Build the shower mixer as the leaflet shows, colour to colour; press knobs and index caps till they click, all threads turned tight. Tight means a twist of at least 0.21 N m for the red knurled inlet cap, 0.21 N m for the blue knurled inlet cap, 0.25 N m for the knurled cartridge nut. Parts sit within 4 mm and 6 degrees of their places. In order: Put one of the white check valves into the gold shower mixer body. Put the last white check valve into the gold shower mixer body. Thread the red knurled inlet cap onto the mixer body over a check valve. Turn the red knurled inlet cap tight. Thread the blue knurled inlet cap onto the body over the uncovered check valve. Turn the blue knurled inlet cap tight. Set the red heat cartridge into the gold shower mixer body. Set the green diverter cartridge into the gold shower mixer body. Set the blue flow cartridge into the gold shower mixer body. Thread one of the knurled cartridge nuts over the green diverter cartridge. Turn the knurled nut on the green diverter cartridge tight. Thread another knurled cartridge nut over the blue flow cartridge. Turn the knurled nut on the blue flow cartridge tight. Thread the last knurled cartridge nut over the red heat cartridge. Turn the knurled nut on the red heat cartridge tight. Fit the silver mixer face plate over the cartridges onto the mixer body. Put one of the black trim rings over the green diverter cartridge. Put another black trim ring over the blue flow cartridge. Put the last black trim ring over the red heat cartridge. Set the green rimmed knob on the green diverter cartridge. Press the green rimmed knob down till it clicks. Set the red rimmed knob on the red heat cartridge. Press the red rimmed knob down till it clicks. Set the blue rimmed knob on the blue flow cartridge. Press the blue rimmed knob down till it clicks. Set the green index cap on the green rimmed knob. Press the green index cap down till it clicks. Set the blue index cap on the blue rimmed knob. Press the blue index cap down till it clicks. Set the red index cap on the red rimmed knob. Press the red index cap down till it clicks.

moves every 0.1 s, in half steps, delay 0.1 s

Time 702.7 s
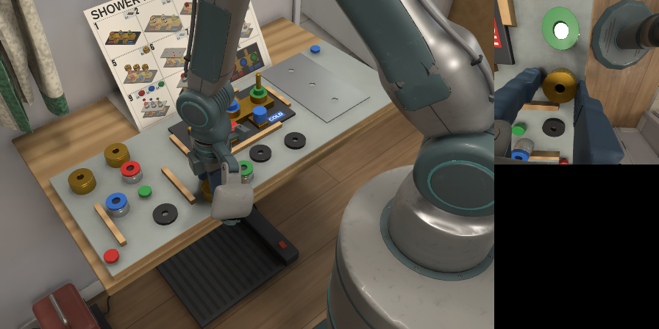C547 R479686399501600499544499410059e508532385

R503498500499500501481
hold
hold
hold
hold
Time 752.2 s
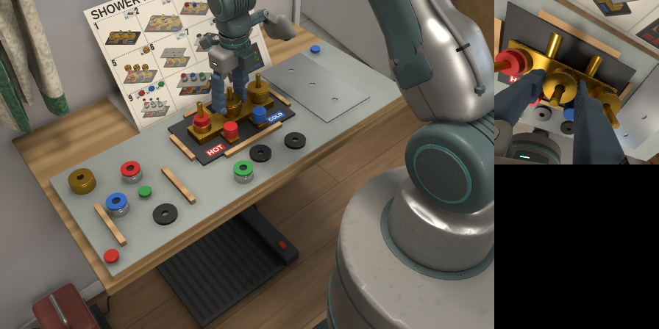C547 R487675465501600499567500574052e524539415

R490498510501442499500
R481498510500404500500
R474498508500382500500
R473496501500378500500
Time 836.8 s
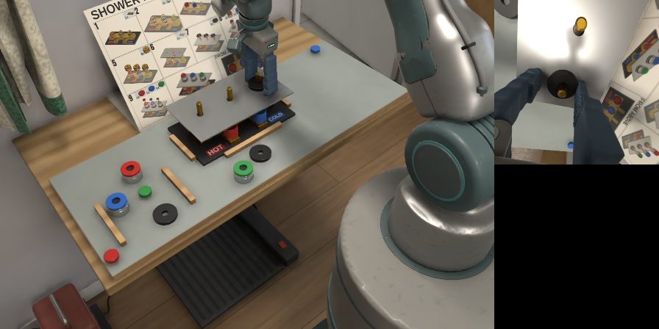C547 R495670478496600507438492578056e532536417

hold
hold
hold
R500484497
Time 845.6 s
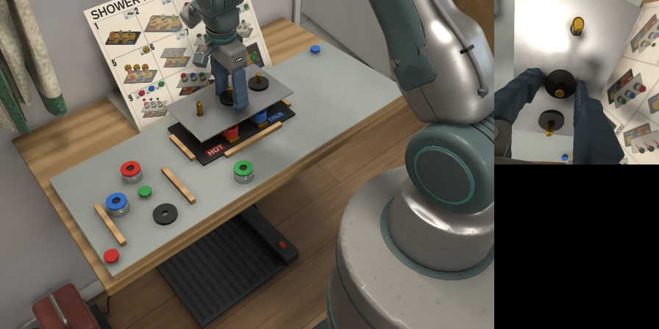C547 R479670466496600506438492578058e523536411

R493438481500494500500
R484426463500488500500
R469442433500480500500
R458474410500472500500
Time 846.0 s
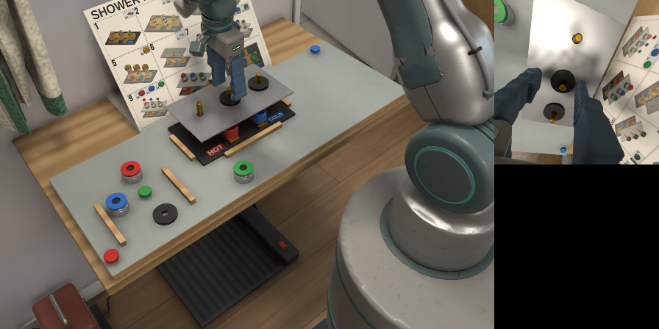C547 R477659463495600506435492576057e526531405

R451504397500466500500
R451520394500466500500
R452530396499466499500
R454534397497468500500
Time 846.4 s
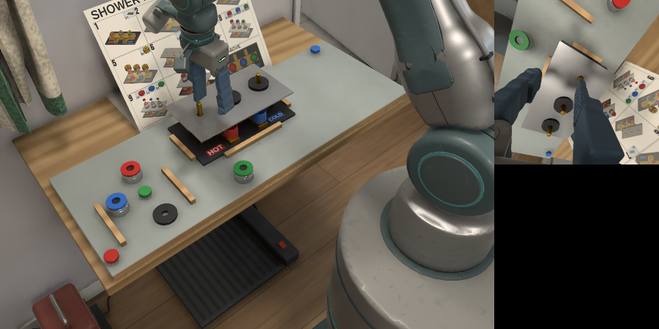C547 R468658443494600506420492560057e523527395

R455536399499468501500
R457536397499468501500
R455534396499468501500
R457534397499468501500
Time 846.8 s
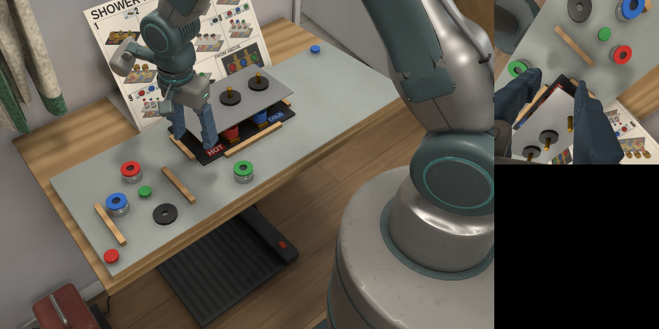C547 R458666423494600505409492540057e515528388

R457534397499468501500
R459536400499468501500
R463538410499472501500
R470536426499476501500
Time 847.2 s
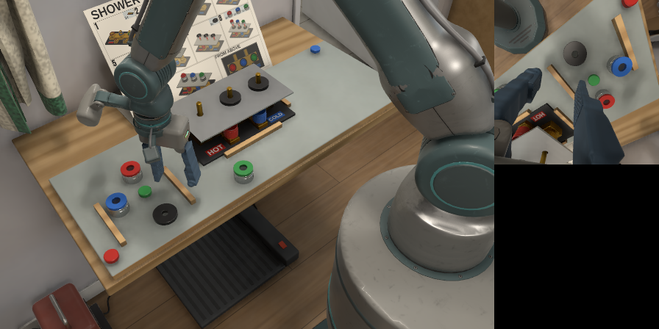C547 R450673402493600503402493518057e506532380

R481530454497486500500
R493522481497494500500
R500512497
R503506500
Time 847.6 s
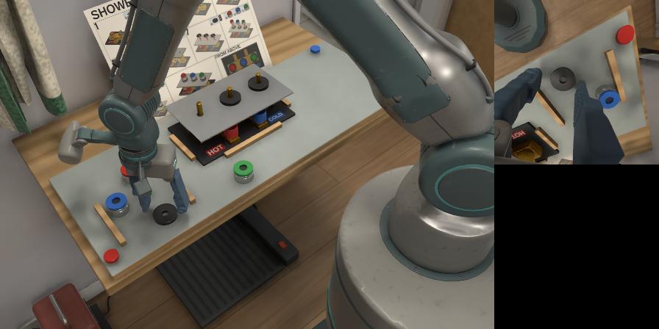C547 R445680392493600501400493507057e500537376

hold
hold
R503496500
hold
hold
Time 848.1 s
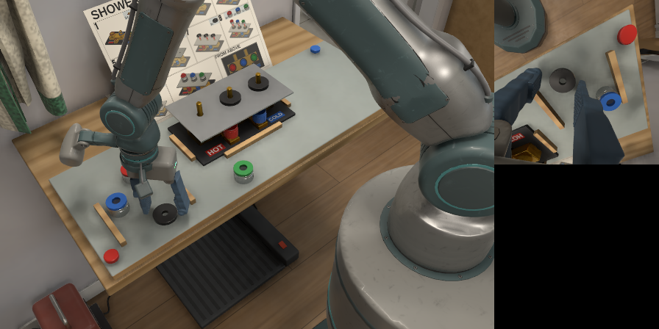C547 R445681392493600501400493507057e500537376

hold
hold
R504498499
hold
R503496500
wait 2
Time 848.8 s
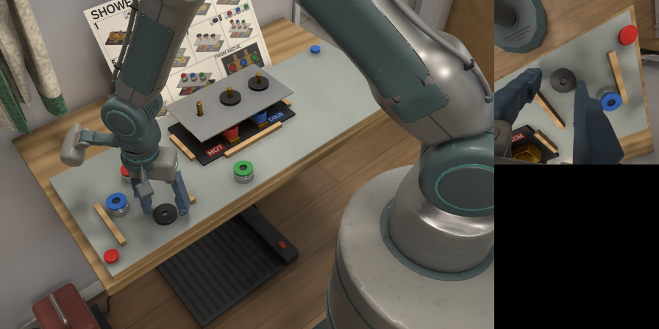C547 R445681392493600501400493507057e500537376

R500508503
R498518507
R498526507
R500524503
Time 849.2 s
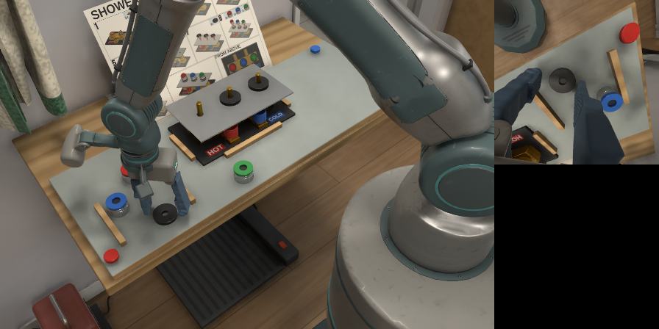C547 R445683392493600501400493507057e498538377

R504518499
R507510499501500501500
hold
hold
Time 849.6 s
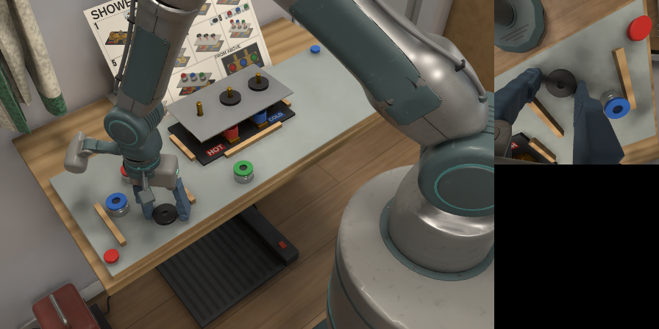C547 R445687393493600501401493507057e496541378

hold
R503498500500500500481
hold
hold
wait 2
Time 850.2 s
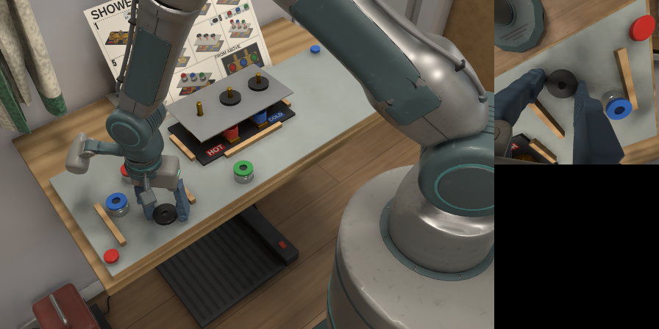C547 R445688393493600501401493507047e496541378

hold
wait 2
R504480501500496500500
R506464509500484500500
R515448530500452500500
